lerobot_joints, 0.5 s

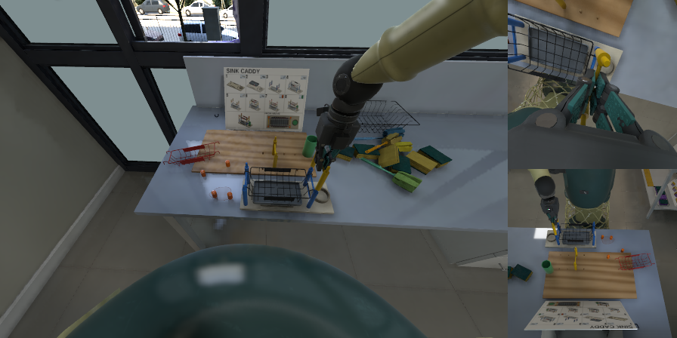R joints 168 12 20 133 -22 -42 28, 500 -131 204, 0 0 -100, 11 -99 0, 5. Torso joints 480. Camera 127 12 575, 64 11 -76, 16 -99 0
{"j1.pos": 168.1, "j2.pos": 11.5, "j3.pos": 19.6, "j4.pos": 133.0, "j5.pos": -22.5, "j6.pos": -42.0, "j7.pos": 28.2, "grip.pos": 4, "t1.pos": 480.2}

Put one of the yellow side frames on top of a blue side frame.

{"j1.pos": 167.0, "j2.pos": 10.9, "j3.pos": 19.3, "j4.pos": 133.5, "j5.pos": -22.8, "j6.pos": -40.1, "j7.pos": 28.4, "grip.pos": 0, "t1.pos": 480.3}
